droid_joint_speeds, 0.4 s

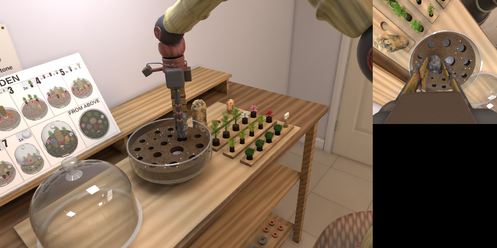R joints 30 26 19 77 0 59 127, 607 -327 171, 0 0 -100, -40 92 0, 39. Torso joints 247. Camera 223 422 644, 38 -77 -51, -92 -39 -9

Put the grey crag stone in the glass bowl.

[0.00, 0.05, 0.02, -0.02, 0.00, -0.06, 0.00, 0.79, 0.000]
